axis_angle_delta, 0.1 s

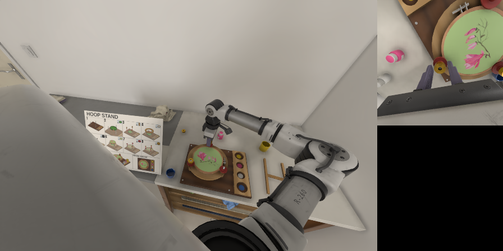R 667 234 104, 1 -1 -100, -98 -22 -1, 35. Base. Camera 236 51 645, 58 45 -68, 61 -79 0

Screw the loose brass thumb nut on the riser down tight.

rotation: 0.00 0.00 1.00 11.5
base: 0.0 0.0 0.0
